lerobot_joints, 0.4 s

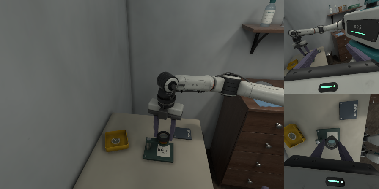R joints 84 42 -70 71 -100 103 135, 563 -318 927, 0 0 -100, -95 31 0, 55. L joints 43 33 -14 112 -55 88 -43, 337 58 1119, -31 -93 -22, -94 33 -8, 128. Torso joints 312. Camera 615 218 1448, 6 -86 -51, -100 -6 -2
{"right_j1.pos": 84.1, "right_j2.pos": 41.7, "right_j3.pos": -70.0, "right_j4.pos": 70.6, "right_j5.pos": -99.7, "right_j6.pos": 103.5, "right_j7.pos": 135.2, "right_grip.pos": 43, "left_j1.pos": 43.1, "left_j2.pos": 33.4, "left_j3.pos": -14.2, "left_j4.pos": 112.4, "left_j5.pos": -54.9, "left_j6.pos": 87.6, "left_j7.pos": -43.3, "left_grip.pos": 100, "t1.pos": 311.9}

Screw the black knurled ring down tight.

{"right_j1.pos": 84.1, "right_j2.pos": 41.7, "right_j3.pos": -69.9, "right_j4.pos": 70.6, "right_j5.pos": -99.8, "right_j6.pos": 103.6, "right_j7.pos": 137.2, "right_grip.pos": 59, "left_j1.pos": 43.1, "left_j2.pos": 33.4, "left_j3.pos": -14.2, "left_j4.pos": 112.4, "left_j5.pos": -54.8, "left_j6.pos": 87.6, "left_j7.pos": -43.3, "left_grip.pos": 100, "t1.pos": 311.9}
